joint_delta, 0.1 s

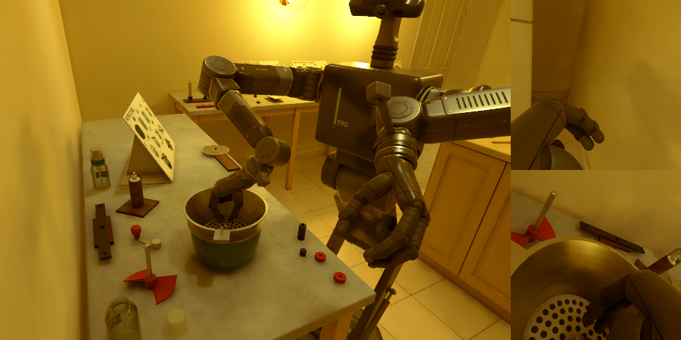R joints 97 20 -118 110 -120 93 -41, 439 -118 109, 2 -4 -100, 71 -70 4, 11, tips 15 33 125, 24 59 126, 6 60 126, -10 43 56, -22 42 51. L joints 126 53 -127 122 -135 81 -13, 533 294 331, 74 -20 -64, -26 -97 0, 44, tips 15 -17 124, 24 -76 125, 6 -77 125, -10 -40 66, -22 -40 59. Torso joints 378. Base. Camera 864 442 584, -62 -66 -43, -75 67 5

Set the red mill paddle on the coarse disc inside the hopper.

R551519531481538492421515t500493500i500508500m500508500r500498505l500498505 L500500500500500500500499t500500500i500500500m500500500r500500499l500500499 B500500500
